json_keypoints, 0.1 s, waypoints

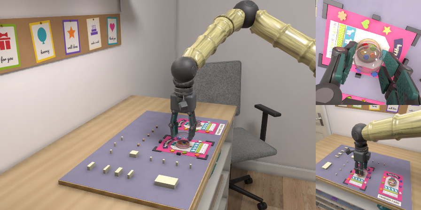R 652 33 69, 0 -1 -100, 100 -2 0, 51. Camera 395 978 498, 33 -89 -31, -94 -35 -1
{"arm": {"points": [652.1, 33.4, 188.9, 616.3, 33.3, 69.0, 687.4, 32.0, 68.9]}}

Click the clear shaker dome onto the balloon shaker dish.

{"arm": {"points": [649.9, 37.7, 179.7, 615.2, 38.2, 59.8, 684.4, 36.7, 59.7]}}
